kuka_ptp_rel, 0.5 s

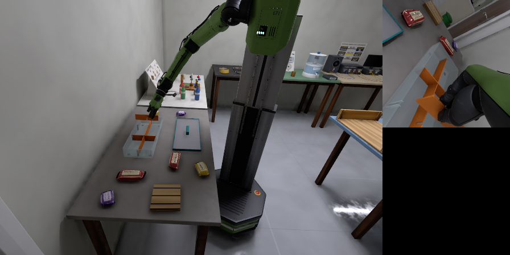R joints -40 51 71 11 19, 238 -555 871, 19 -40 -90, 93 36 3, 0, tips 15 39 125, 25 52 126, 7 54 125, -10 41 60. Torso joints 911. Base. Camera 1052 115 1433, -77 -37 -53, -46 89 5

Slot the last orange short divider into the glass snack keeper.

GRIP(0.1)
SET_torso({t1 -17.0})
